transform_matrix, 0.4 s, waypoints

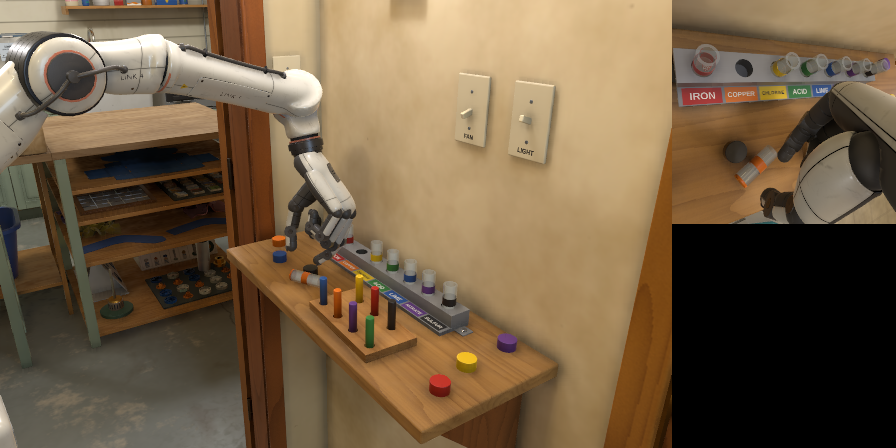R 735 34 76, -39 20 -90, 55 -73 -40, 21, tips 22 37 176, 22 96 177, 9 61 103, -14 57 92, -30 56 83. Camera 160 -786 528, 58 73 -37, 78 -62 -1
matrix: 0.742 0.548 -0.386 0.735 0.648 -0.734 0.202 0.034 -0.173 -0.400 -0.900 0.076; gripper: 0.021; thumb: 0.022 0.037 0.176; index: 0.022 0.096 0.177; middle: 0.009 0.061 0.103; ring: -0.014 0.057 0.092; little: -0.030 0.056 0.083

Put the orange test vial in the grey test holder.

matrix: 0.551 0.648 -0.526 0.741 0.834 -0.446 0.325 0.023 -0.024 -0.618 -0.786 0.079; gripper: 0.024; thumb: 0.022 0.034 0.176; index: 0.021 0.099 0.178; middle: 0.009 0.061 0.105; ring: -0.014 0.057 0.093; little: -0.030 0.056 0.082
